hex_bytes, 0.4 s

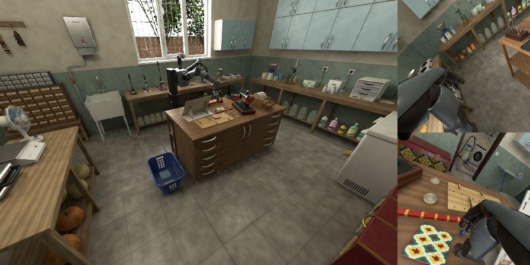R 264 750 2105, 14 99 -1, 3 -1 -100, 34, tips 17 21 123, 26 72 124, 6 72 125, -13 40 66. L 98 485 2948, 0 100 0, -86 0 -50, 96, tips 17 13 122, 29 -106 123, 6 -107 125, -18 -107 121. Base. Camera 895, -1 53 85, 100 2 0

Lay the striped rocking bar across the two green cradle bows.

A2EA69A8F85070D4A5A46800800800800800800800800800800800800800800800800800800000800800800800800800800800800800800800800800800
